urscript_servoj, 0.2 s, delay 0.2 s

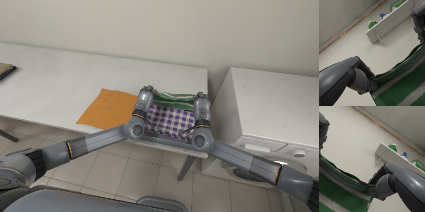R joints 26 45 -69 93 -76 -66 127, 592 -97 966, 92 5 -40, 40 2 92, 0, tips 16 35 125, 24 52 125, 6 53 126, -13 47 121. L joints 18 45 -56 91 -87 -52 132, 602 114 961, 91 -11 -41, -41 7 -91, 0, tips 16 -36 125, 24 -52 125, 6 -53 127, -13 -48 121. Torso joints 716. Base. Head 9 52. Camera 125 11 1465, 61 9 -78, 15 -99 0
servoj([0.4597, 0.7919, -1.2100, 1.6232, -1.3233, -1.1433, 2.2216]) # right
rq_move(254) # right
set_thumb([0.016, 0.035, 0.125]) # right
set_index([0.024, 0.052, 0.125]) # right
set_middle([0.006, 0.053, 0.126]) # right
set_ring([-0.013, 0.047, 0.121]) # right
servoj([0.3085, 0.7828, -0.9743, 1.5954, -1.5216, -0.8989, 2.3123]) # left
rq_move(254) # left
set_thumb([0.016, -0.036, 0.125]) # left
set_index([0.024, -0.052, 0.125]) # left
set_middle([0.006, -0.053, 0.127]) # left
set_ring([-0.013, -0.048, 0.121]) # left
set_torso([0.716])
set_base([0.000, 0.000, 0.0000])
set_head([0.1496, 0.9001])

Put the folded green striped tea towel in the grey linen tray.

servoj([0.4456, 0.8179, -1.1880, 1.6985, -1.2090, -1.0859, 2.1250]) # right
rq_move(255) # right
set_thumb([0.017, 0.050, 0.121]) # right
set_index([0.023, 0.044, 0.122]) # right
set_middle([0.006, 0.048, 0.123]) # right
set_ring([-0.012, 0.047, 0.121]) # right
servoj([0.2920, 0.7956, -0.9434, 1.6639, -1.3884, -0.8236, 2.1859]) # left
rq_move(255) # left
set_thumb([0.019, -0.060, 0.116]) # left
set_index([0.023, -0.038, 0.120]) # left
set_middle([0.006, -0.044, 0.121]) # left
set_base([0.000, 0.000, 0.0006])
